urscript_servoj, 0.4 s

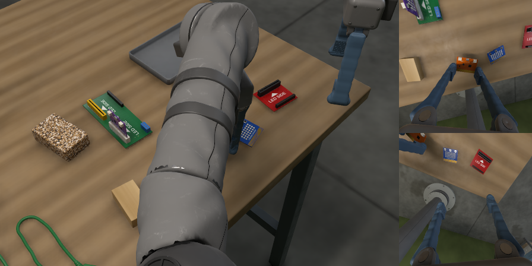R joints 67 44 -61 99 124 -132 63, 541 -247 149, 0 1 -100, 57 -82 0, 108. L joints 68 4 -71 62 96 -107 66, 622 -37 53, 8 -7 -99, -38 -92 4, 48. Camera 279 327 651, 48 -46 -75, -69 -72 1
servoj([1.1775, 0.7652, -1.0695, 1.7332, 2.1643, -2.2977, 1.0983]) # right
rq_move(33) # right
servoj([1.1898, 0.0627, -1.2373, 1.0903, 1.6709, -1.8735, 1.1498]) # left
rq_move(156) # left

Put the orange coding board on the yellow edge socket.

servoj([1.1011, 0.6882, -0.9206, 1.6824, 2.2001, -2.4255, 0.4792]) # right
rq_move(124) # right
servoj([1.1025, 0.2346, -1.1354, 1.3732, 1.5373, -1.6599, 0.8834]) # left
rq_move(178) # left
